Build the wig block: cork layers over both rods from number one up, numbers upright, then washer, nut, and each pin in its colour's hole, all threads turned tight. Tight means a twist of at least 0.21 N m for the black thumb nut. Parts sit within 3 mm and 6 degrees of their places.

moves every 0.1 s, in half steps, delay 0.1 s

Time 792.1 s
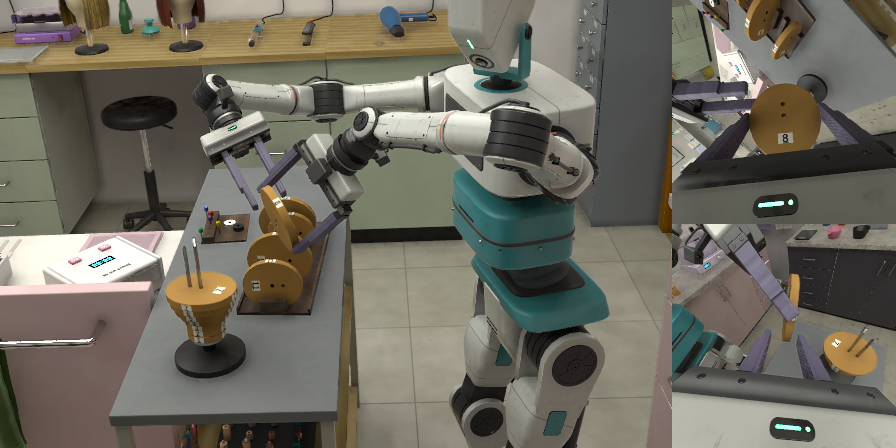C526 R456672632544559432410526464048e481655726 L461674616432571520547563438125e555612548

R500516523522522490500 L445494490519480495500
R504520521523524489500 L452514490517482496500
R504522521523524489500 L466518493511488497500
R505522522524524491500 L480514497517482496500
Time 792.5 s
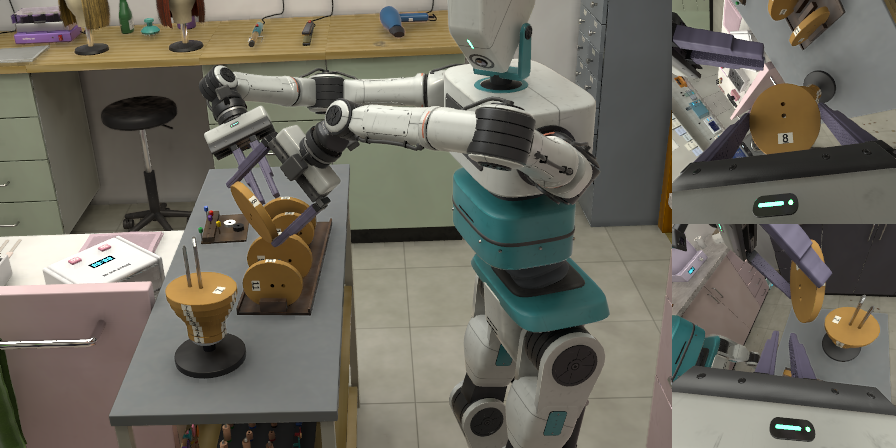C526 R455675639537567436408537486020e481653733 L449670614432571520559568457125e550613550

R505522522524524491500 L494506499534464490500e497498505
R504522524523524489500 L500500500550448484500
R504522524523524489500 L500498500561436481500
R504522524525524490500 L500500500568428481500
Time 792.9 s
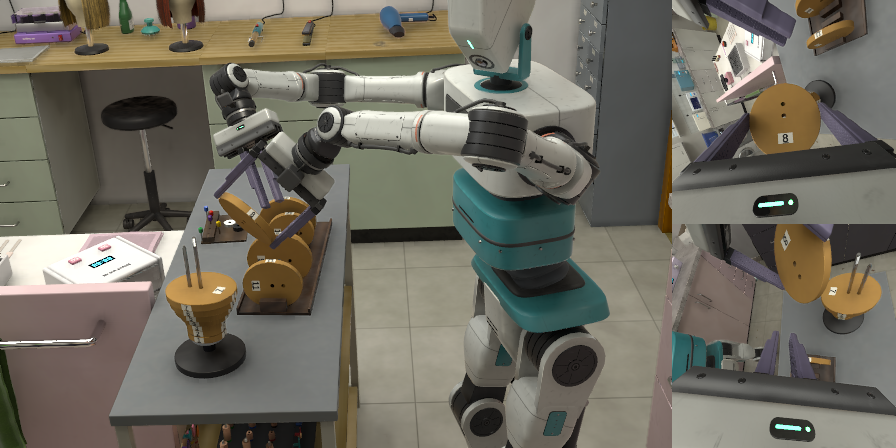C526 R456680644531576443411544511020e482652737 L446672613432571520571570492125e548613551

R505520522524524491500e503482511 L501500498571426480500e503498499
R505520522524526491500e504484512 L501500498570426477500
R506520525521526492500e503486511 L500500500570428477500
R504522524521526492500 L499500502565432481500
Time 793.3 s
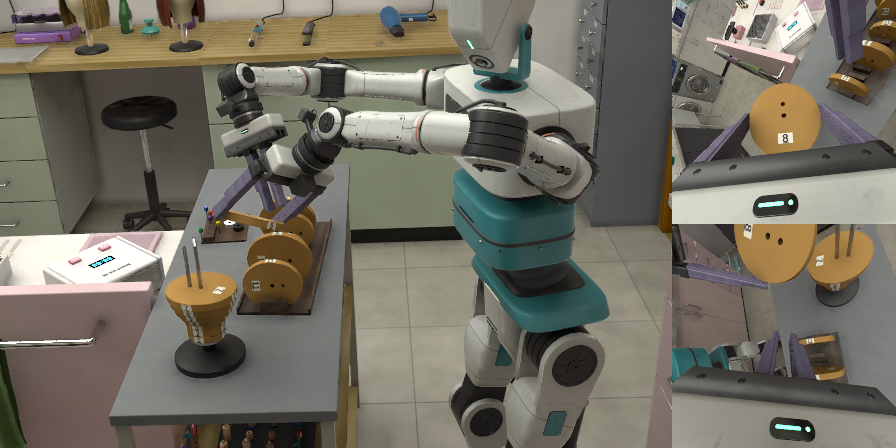C526 R457684649526584452419546537020e482648740 L446672613432571520564543564125e548613551

R505520522520528494500 L500498500557440483500
R505520522519528495500 L500498500541458487500
R504520524519528495500 L500500500518482494500
R503520523518530497500
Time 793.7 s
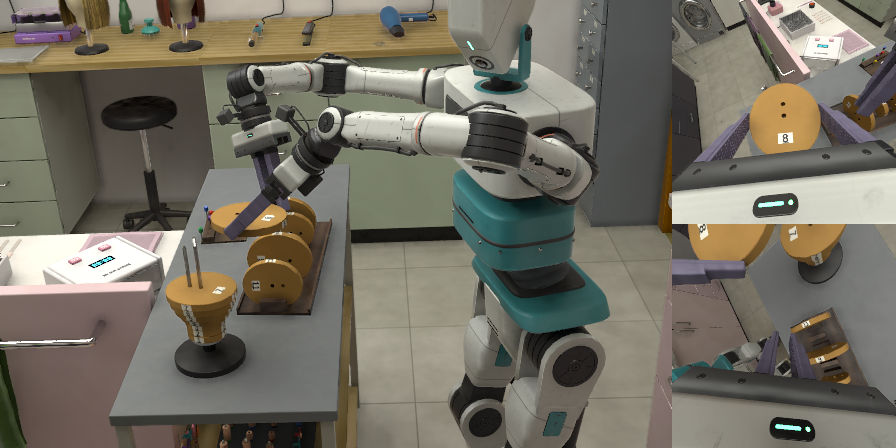C526 R458689655520590461432542560020e483646743 L446672613432571520530502595125e548614551

R503520523517530499500 L500500500500500500500
R504520524517530499500
R504520524517530499500
R503518523518532502500
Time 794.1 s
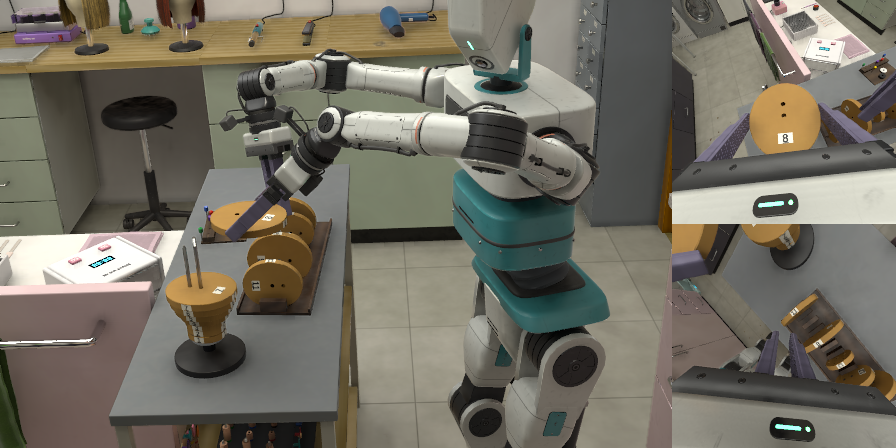C526 R458693659514594469446534577020e484645745 L446672613432571520529500596125e548614551

R504518524518532502500
R504520524516532501500e502486504
R504520524516532501500
R504518524516532501500
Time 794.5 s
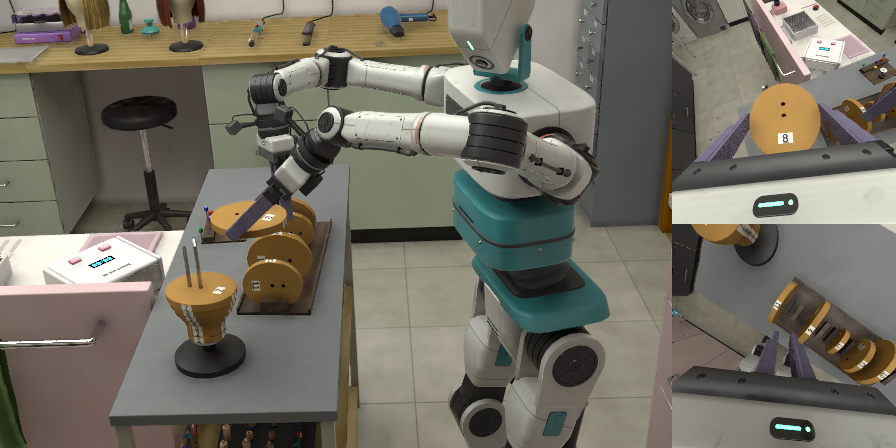C526 R459698665506598480470521593020e485643747 L446672613432571520529500596125e548614551

R504520524518530502500
R507520523518530502500
R507518523516530501500
R504514521513526501500
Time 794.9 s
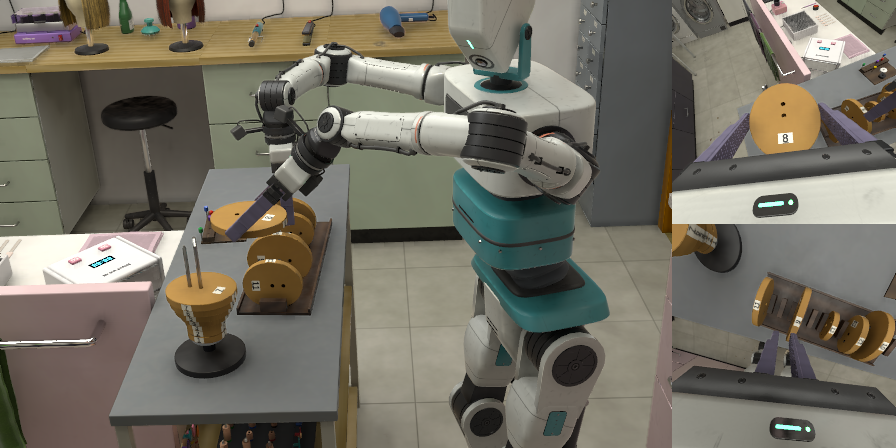C526 R460702670502600492493508599020e485641746 L446672613432571520529500596125e548614551

R502510515509520501500
R502506508506512501500
hold
hold
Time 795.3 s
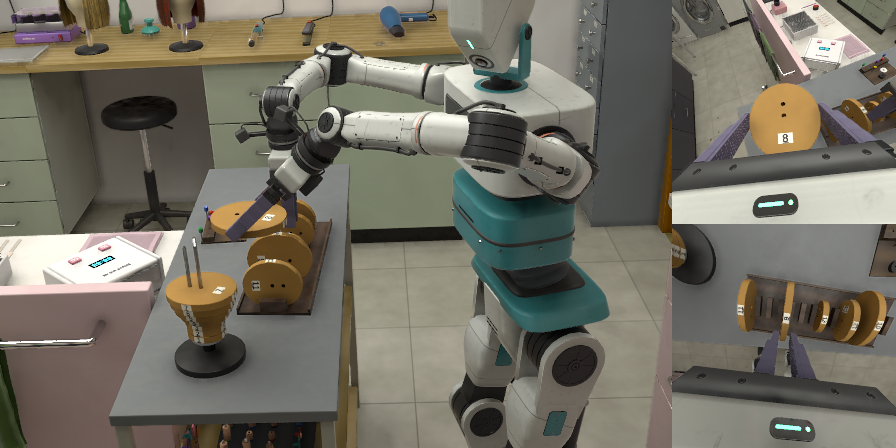C526 R461705674500600499509501600020e485641745 L446672613432571520529500596125e548614551

R500502500 L485500498
R500506500 L463500496498500499500
R500512500 L436502493497500498500
R500518500 L416500491497500498500
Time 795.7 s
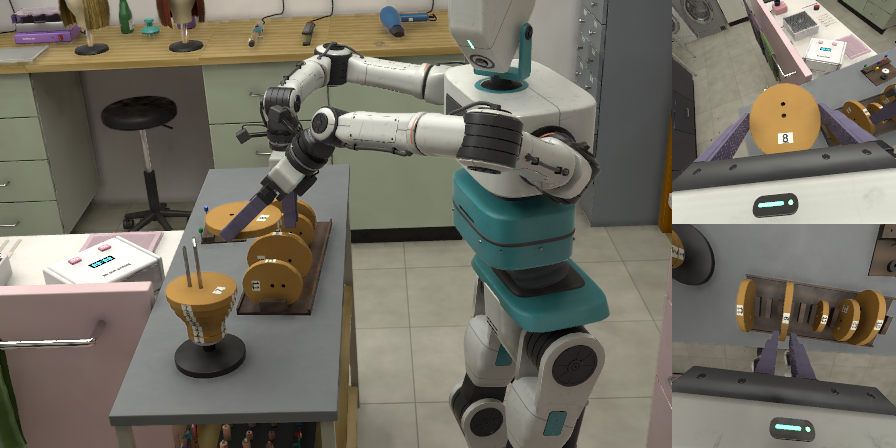C526 R461705674500600500509500600020e485641745 L444672613432571520529500596125e545615552

R500526500 L413502489496500500500e447514545
R500534500e498510499 L422504490496500500500e451514545
R500538500e498510499 L448510494e466516528
R500536500498500499500 L474516496497498501500e481514512
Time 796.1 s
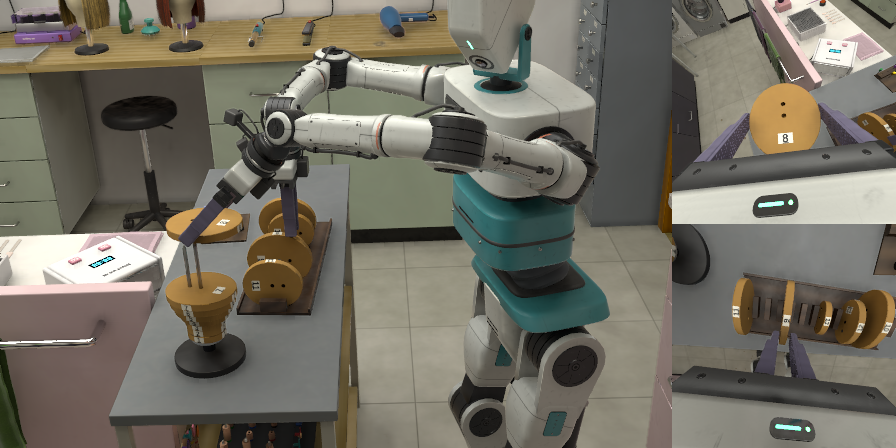C526 R461711674500600500509500600020e484643745 L424673610434573518529503596125e534618561

R500528500 L490520496e492512502
R500516500500500500480 L497520501e498506499
R500506500 L502518501e501504498
R500502500 L502512501e501502498
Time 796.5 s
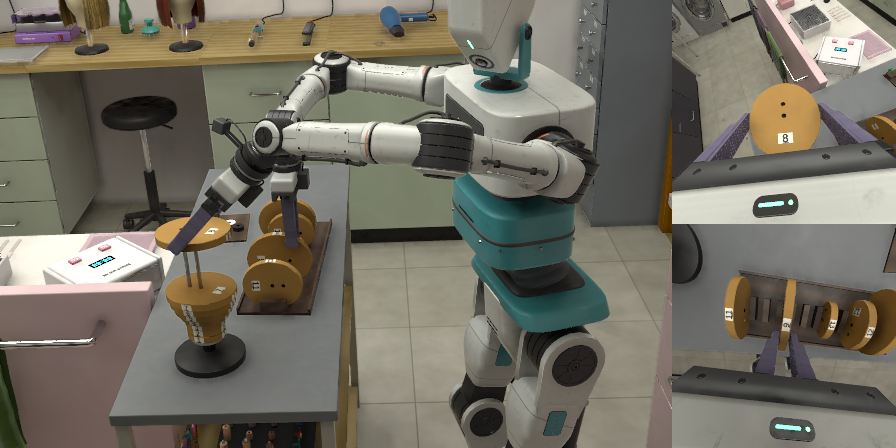C526 R461717674500600500509500600020e484645745 L420677610434573516528504596125e531621563

hold
hold
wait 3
L499506502
L499514502
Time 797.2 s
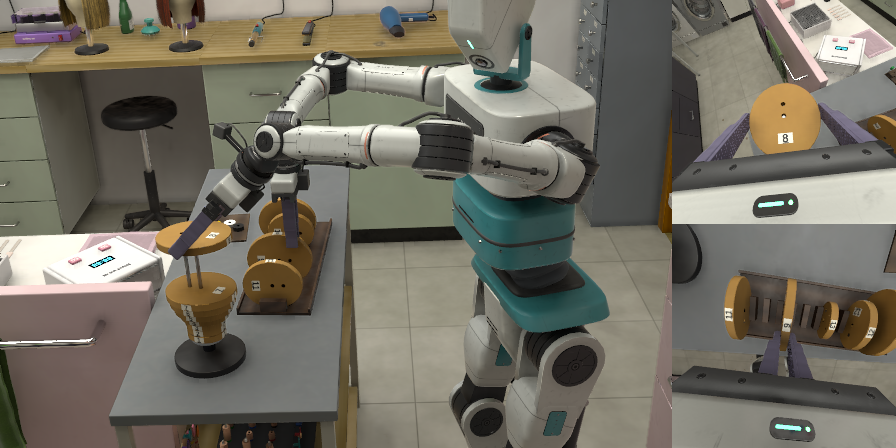C526 R461717674500600500509500600014e484646745 L421678610434573516528504596125e531621563

L499526502
L501536503502500501500
L502552501505500503500
L502564501510502504500
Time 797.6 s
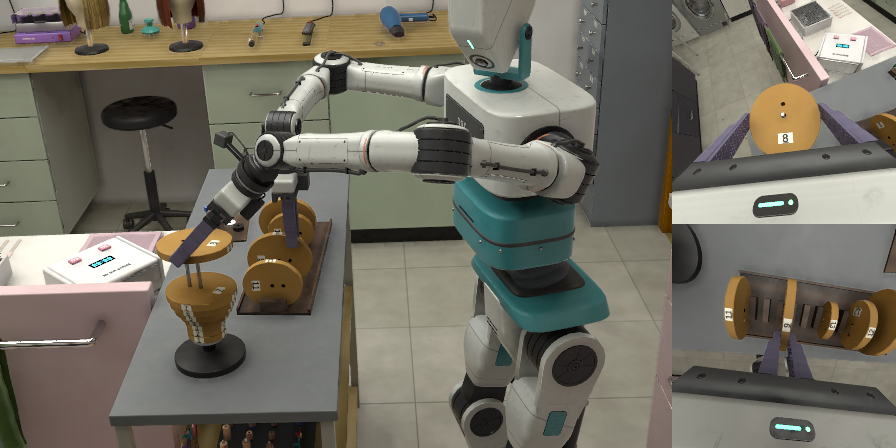C526 R461717674500600500509500600014e484646745 L420683610434573516528504596125e530623562

L500570500508502502500
R500498500 L500568500
R500482500 L502550501e491516504
R500460500 L502530501e495506504
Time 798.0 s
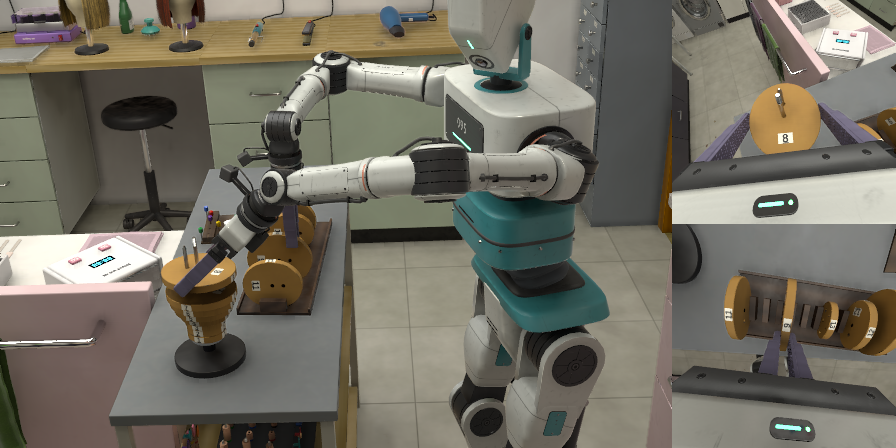C526 R461717674500600500509500600014e484645745 L420698610432571520529500596125e529630560

R501428498 L502516501e499502502
R500408500 L500508500500500500510
R499408494498494499500
R499422490494488499500
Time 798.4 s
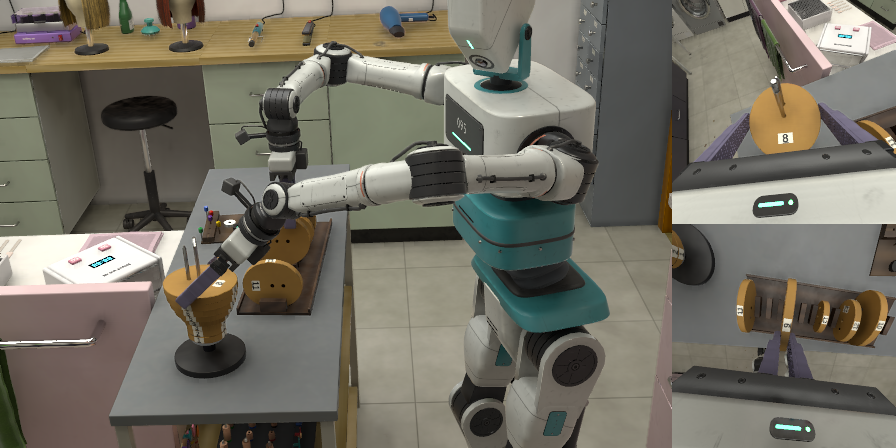C526 R461703674500600500509500600014e485639745 L421703610432571520529500596125e528631561

R499444483488480500500
R499462478486474501500 L503498499
R497474475484470499500 L514488497
R498480473484468499500 L529472492
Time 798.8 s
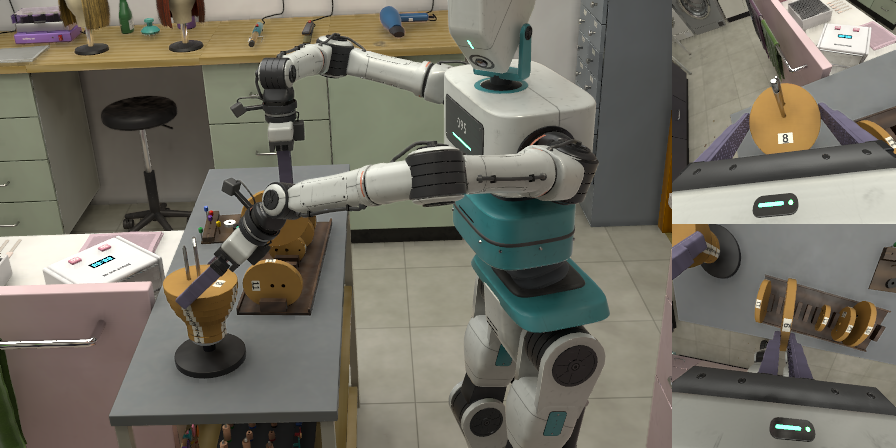C526 R461689670501600492495508600014e486636745 L421703610432571520529500596125e528631560

R501480472484468499500e500502500 L553448483
R502478471483468501500e500500500 L567426478
R500480469481468500500 L573424477
R500482474482466498500 L569428479
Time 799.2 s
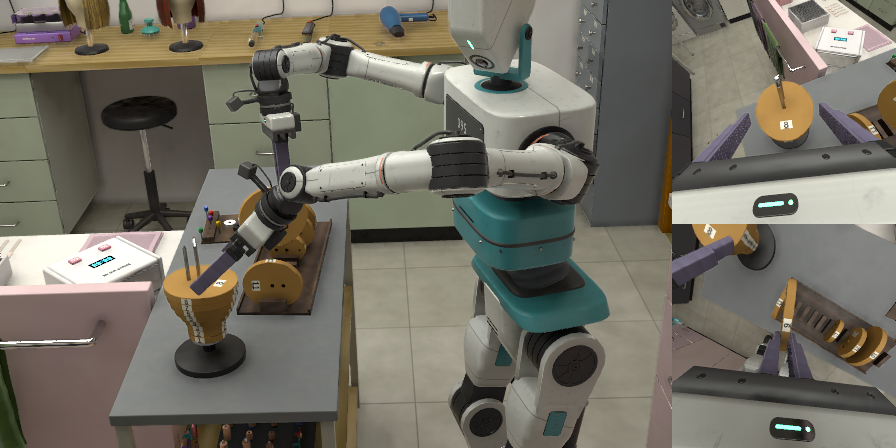C526 R460685664505598480470521593014e485636745 L431692607432570520528500596128e537624554

R500482474484466499500 L554444484
R501480472483468501500 L535464489497504501500
R501480472481468500500 L518482494482520506500
R498480473481468500500 L506494499463538510500e506492501
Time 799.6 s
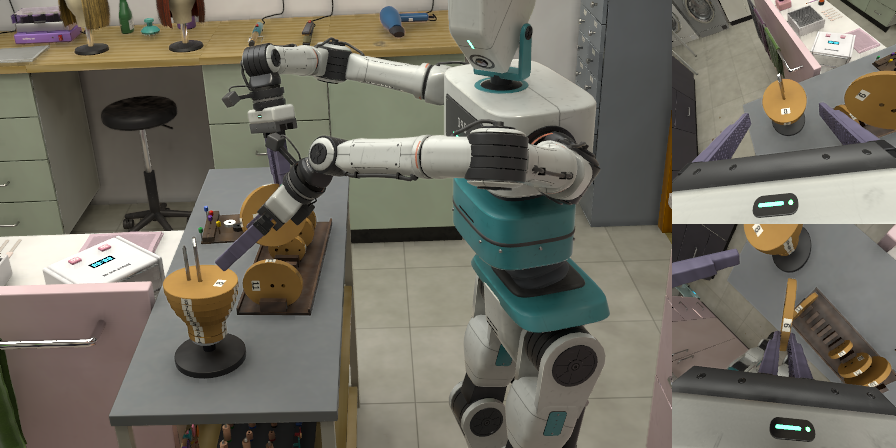C526 R461680658513594469448533579014e484639743 L443680603432570520530501596128e549619547

R500484474481468500500 L499500502449552514500
R500486474482468503500 L499500502442562518500
R499488471481470505500 L500500500439564519500
R500490469480470506500 L499500497436564520500e502494501
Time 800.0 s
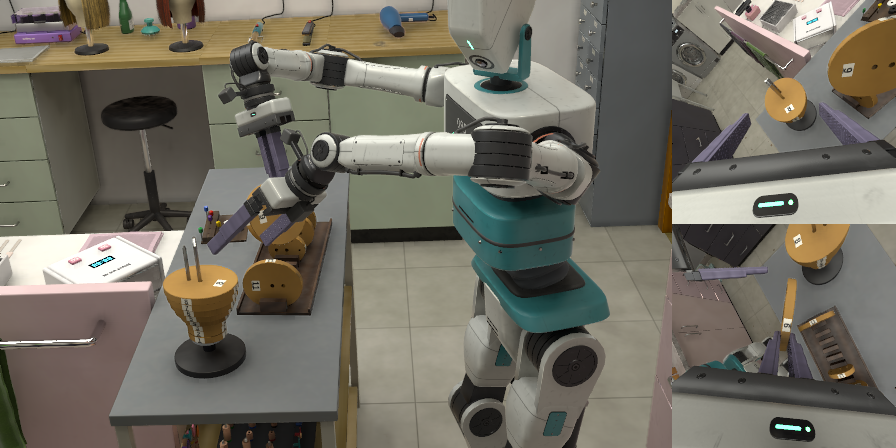C526 R460677652521589460430543558014e483642739 L443679603432571520560537571128e550619547

R499492471478472505500 L500500500436566520500
R499494471477472507500 L499500502439564519500
R500500469478472510500 L500502500446556516500
R498500468478474510500 L503498499455548512500
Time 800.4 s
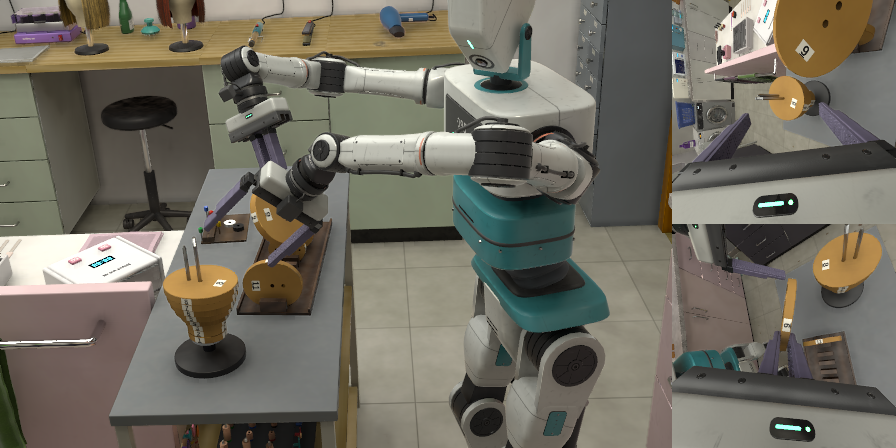C526 R460675645528583451418547533014e482645736 L443679603432570520573568510128e550618547

R498502468475474510500e496516488 L512486503471532508500
R498504468474476512500 L524472507484516507500
R498504468474476512500 L543452515482516506500e533472497
R498502468475476510500 L559436518478522505500e543468496
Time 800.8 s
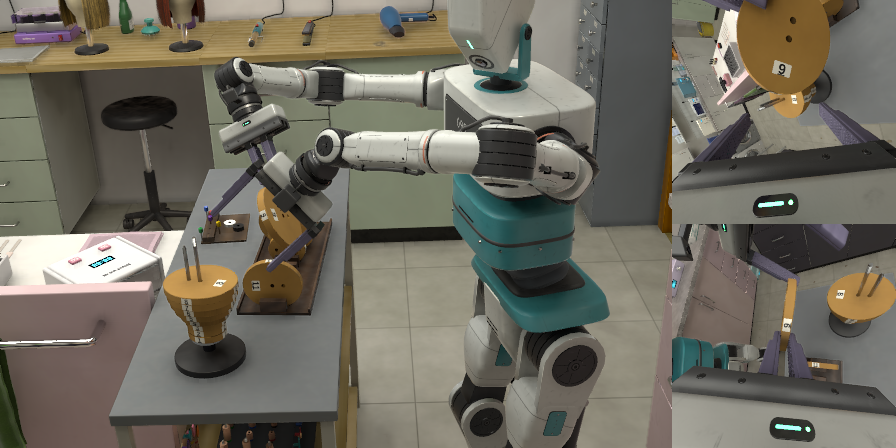C526 R460675639532576444411544509014e481650733 L445677603432571520567571477128e552618546

R500504469475474510500 L570438520477524507500e547474492
R500504469474474512500 L575454523477524507500e548482490
R500504469474476512500 L580478526475526506500e545490488
R498504473475478510500 L583500525476524504500e541496487
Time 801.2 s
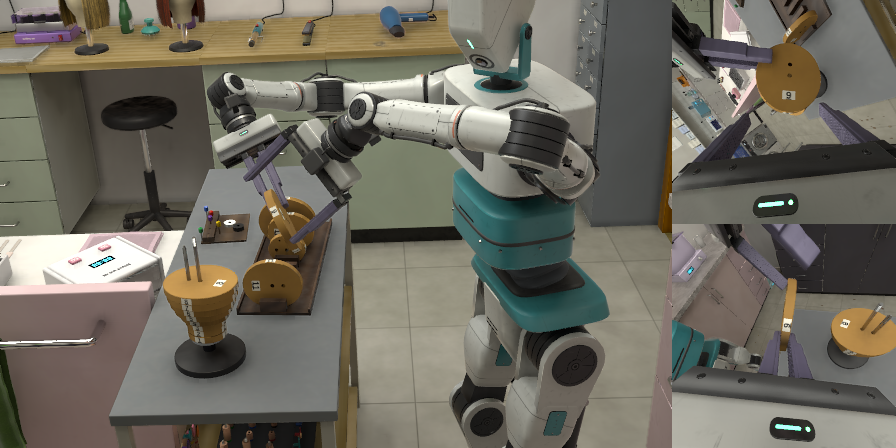C526 R460676631539566436408535480014e481655728 L461664608432570520555568452128e562612545

R499502478481482507500 L567510520483518504500e530500490
R499502486488488504500 L545510514489512503500e519502493
R498500492 L522506506e508500498
L505502503498502499500
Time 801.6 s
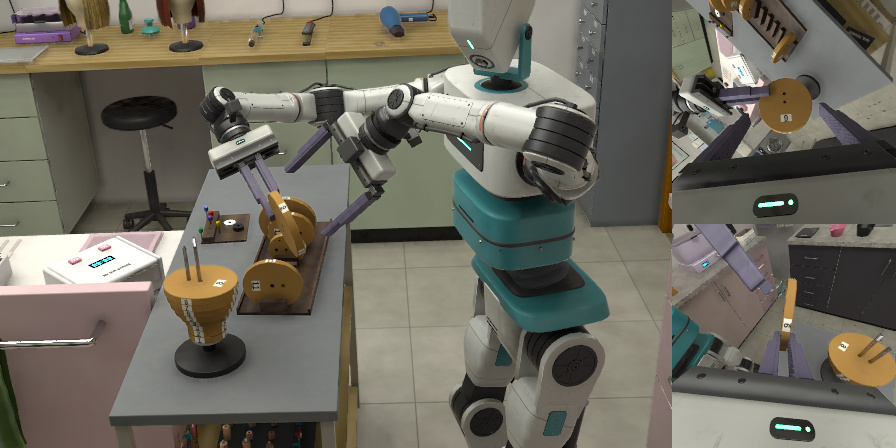C526 R460677626545558432411525463014e481658723 L476664613432570520545562435128e570611542

hold
hold
hold
hold
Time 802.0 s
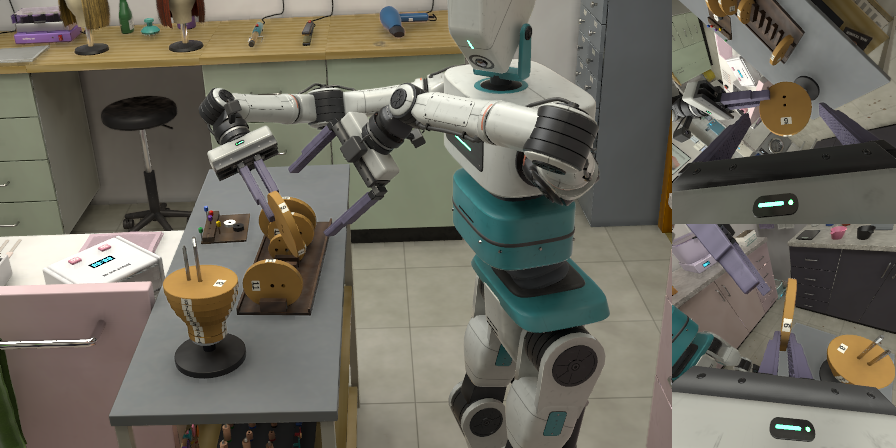C526 R460677626545558432411525463014e481659723 L476664613432571520545561434128e570611542

L492512502
L480522506
L466536510
L460546511
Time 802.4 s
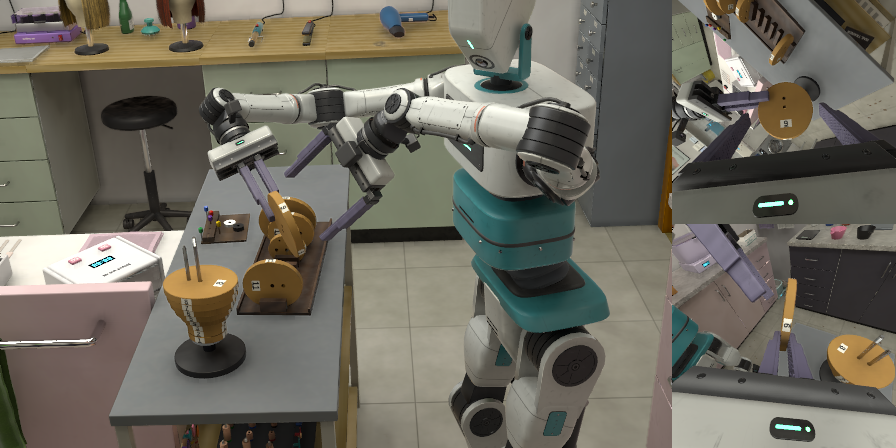C526 R460677626545558432411525463014e481659723 L473668614432571520545561434128e567611543

L463542510
L469532509501500503500
R502500501 L480520506
L489512503
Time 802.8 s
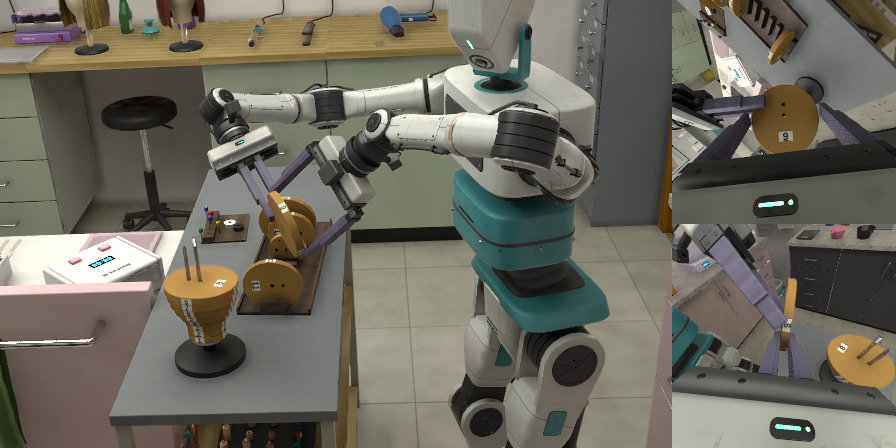C526 R460677626545558432411525463014e481659723 L465676616432570520544561434128e558613546

hold
hold
L502500501500500500484
L500500500
hold
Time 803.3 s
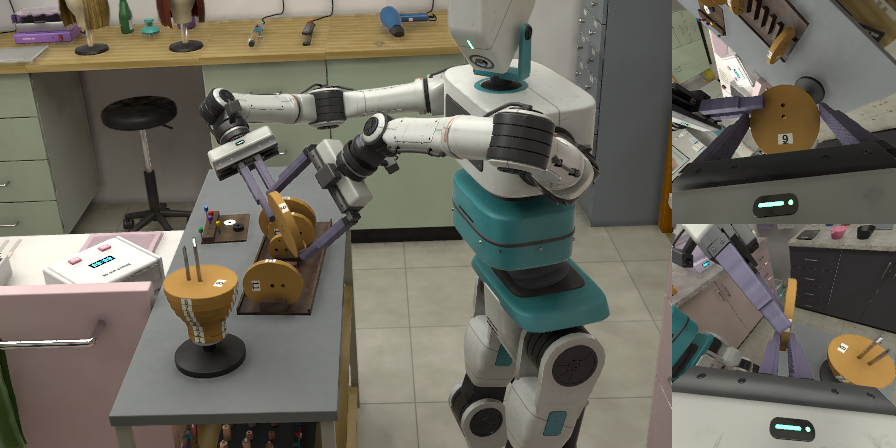C526 R460677626545558432411525463014e481659723 L464677617432570520544561435128e557613546

hold
hold
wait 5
R500500500500498500534
hold
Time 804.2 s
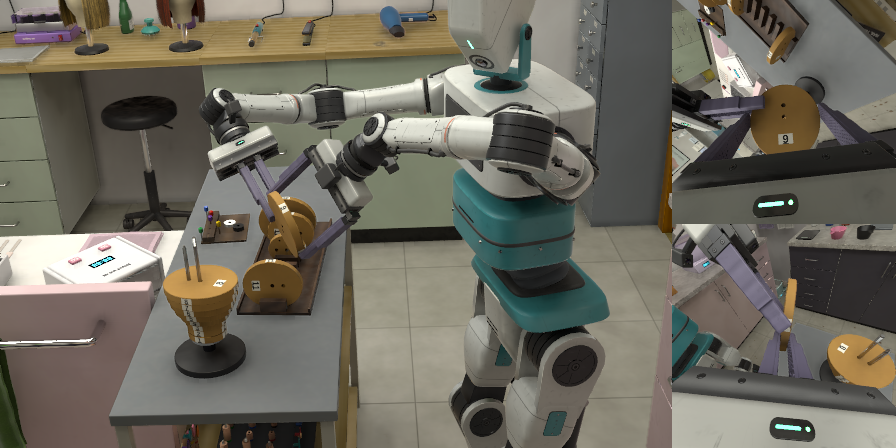C526 R460677626545558432411525463014e481659723 L464677617432570520544561435125e557613546

hold
hold
hold
hold
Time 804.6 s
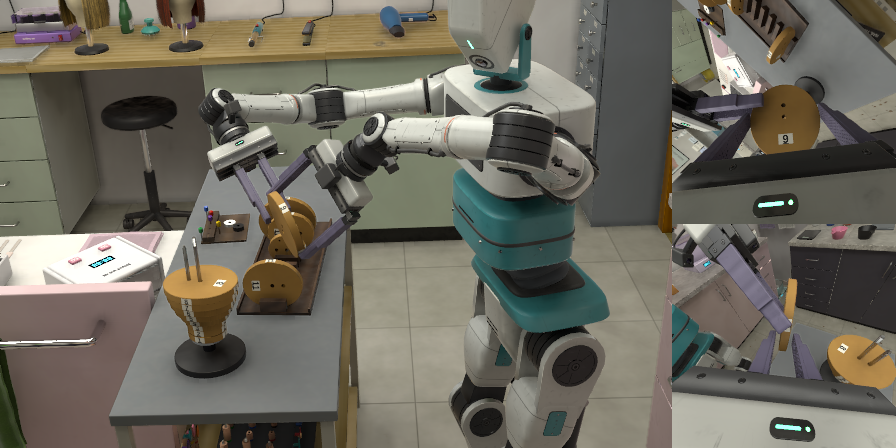C526 R460677626545558432411525462041e481659723 L464677616432570520544561435125e557613546

hold
L500500500
R497496505
R493488512
R484480526499500502500 L496492500503498499500
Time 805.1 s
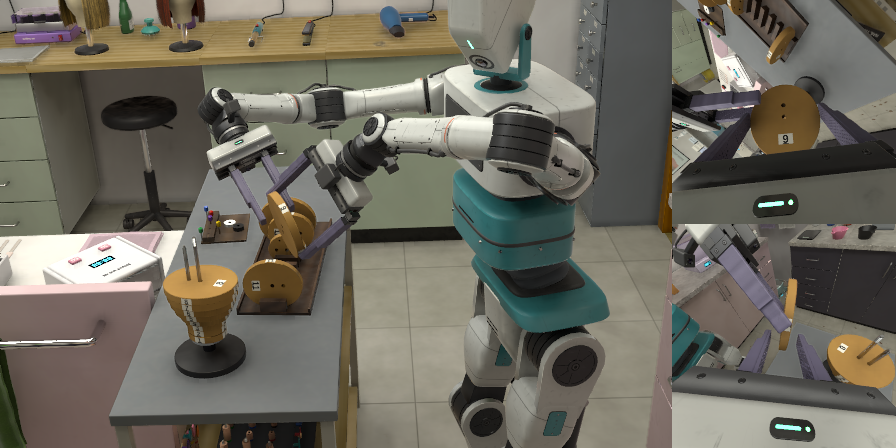C526 R459676627545558432411525462048e481658723 L464677616432570520544561435125e557613546

R477474542501498503500 L485478498507494497500e500488507
R476480554503494507472 L470462496512488496500
R484496561503490514500 L453448492518482494500
R491512565506484520500 L444460489520478494500
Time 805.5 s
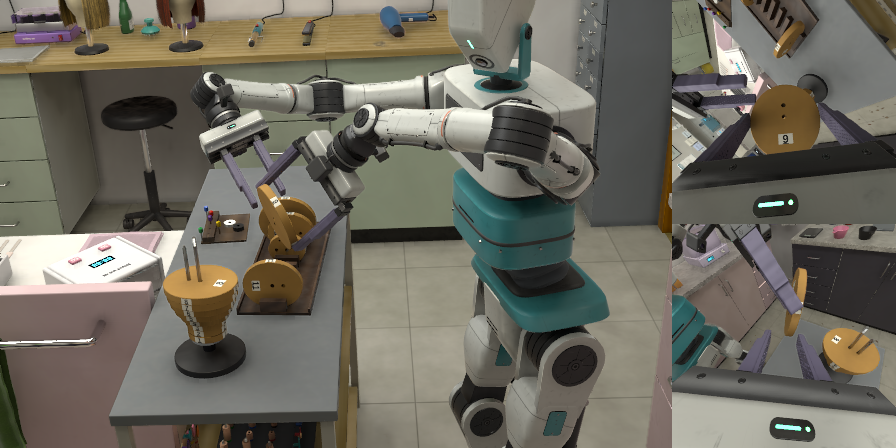C526 R455672636545561434411522460048e481655725 L460671616432571520550564442125e556611548

R494524567509480524500 L442490490520478494500
R495530570509480527500 L450512490517482496500
R497532571508478526500e506496544 L465516492512488500500
R498530569508478526500 L480512497518482497500e490502505
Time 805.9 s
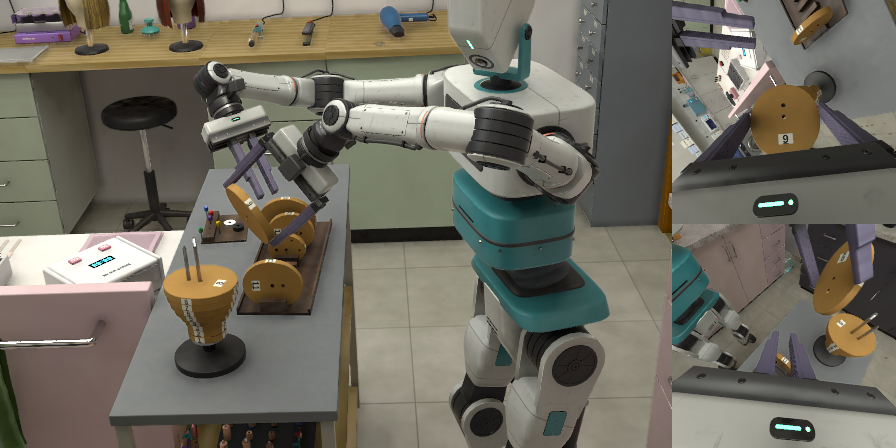C526 R453677652541572444415507448020e481654732 L448670613433571520561569460125e550612551

R498528569509478527500 L494506499534466490500e497496505
R497530571510478525500 L498500499550448484500
R495532570509478524500 L500500500561436481500
R495530570510476522500 L500498500566430480500
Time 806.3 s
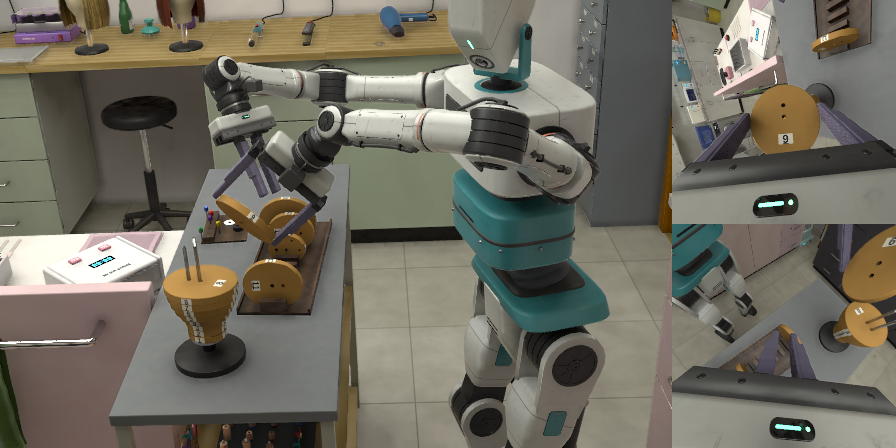C526 R452684667533583455425495434020e483654742 L446671613432571520573569503125e549613551

R497528571511476523500 L500500500569428479500e502496501
R497528571512476522500 L501500498570426477500
R495530570512474519500 L502500501570426477500
R495530570512474519500 L500500500564432480500
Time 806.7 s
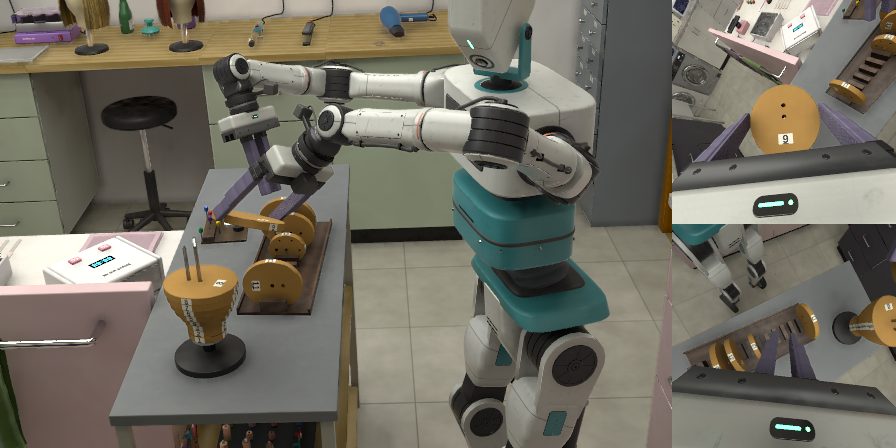C526 R451691683525591468440488421020e486654751 L446671613432571520560537571125e549612551

R495528570512474519500 L500500500557442483500e502498501
R497528571515474518500 L500498500541460487500
R497528571515472518500e518496535 L500498500518482494500
R494528571514472516500e522494537
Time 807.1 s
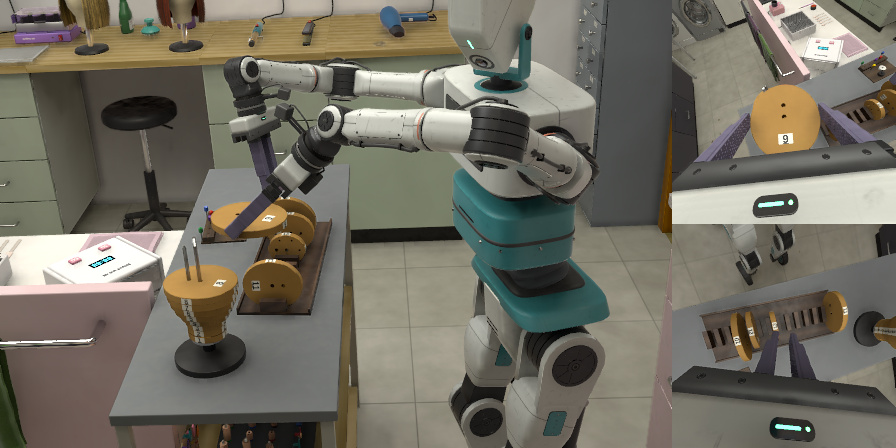C526 R450697699517597481460489409020e490655760 L446671613432571521530500596125e549612551

R494526571514474516500
R495526570515474518500
R494526567516474517500 L500500500500498500500
R495522558513478513500
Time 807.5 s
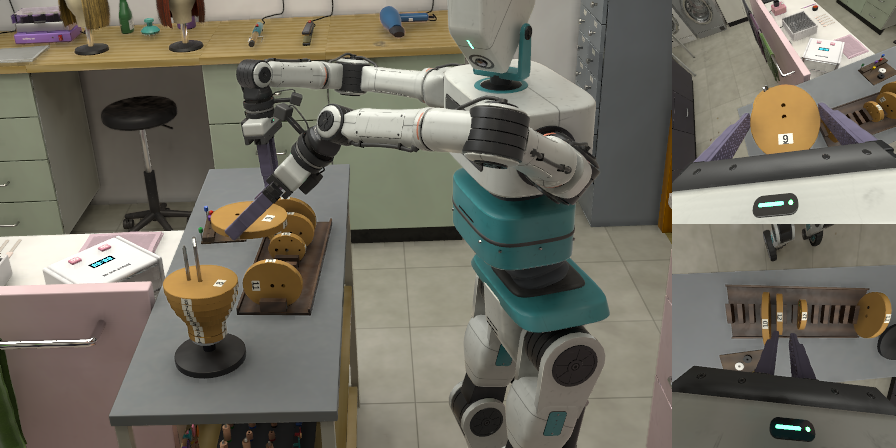C526 R448703715506600494481496402020e495655768 L446671613432571520529500596125e549612551

R496514540508484510500
R498508522504490505500
hold
hold
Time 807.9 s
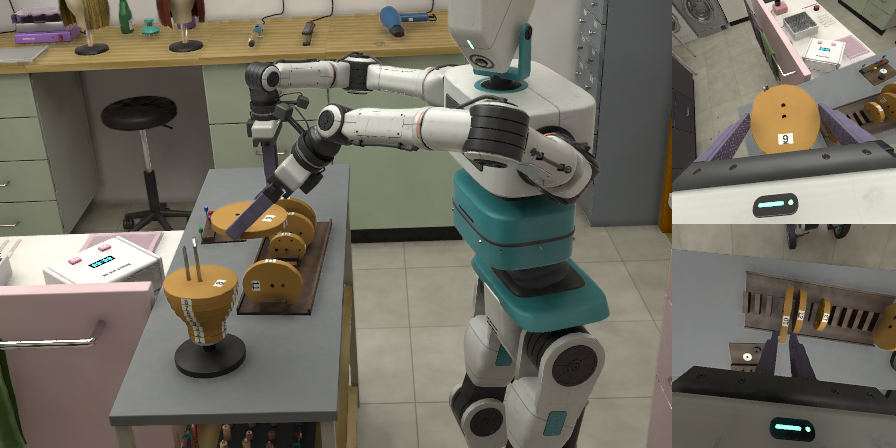C526 R447706722500600500492500400020e499656774 L446671613432571520528500596125e549612552

R500500500
hold
R500502500 L491498499
R500504500 L476500497498500499500
R500508500 L452502494497502498500
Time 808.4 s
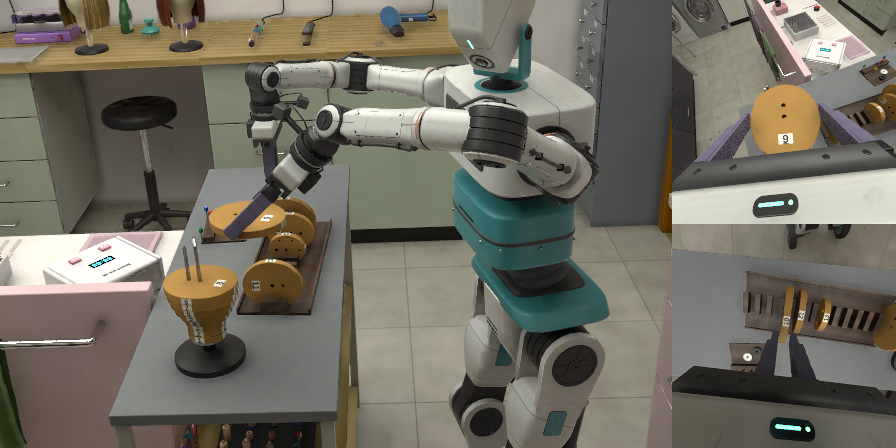C526 R447706722500600500492500400020e499656774 L445671613432571520528500596125e548612552

R498514499 L425500492497502498500
R498520499 L412502490495500497500
R498528499 L414504492494498499500
R500534500 L433506494
